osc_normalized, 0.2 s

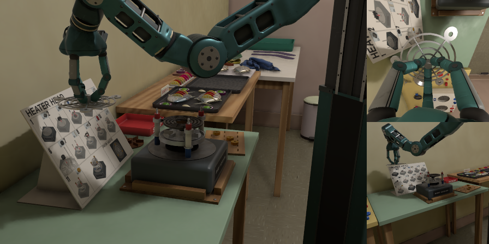R 618 -97 289, 0 0 -100, -33 94 0, 12, tips 0 -14 153, 13 8 153, -12 7 152. Base. Camera 795 831 517, -39 -87 -30, -91 41 1

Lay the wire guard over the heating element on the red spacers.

[0.000, 0.000, 0.000, 0.000, 0.000, 0.000, 1.00, 0.000, 0.000, 0.000, 0.000, 0.000, -0.006, 0.000, 0.000, 0.000, -0.345, 0.000, 0.000]
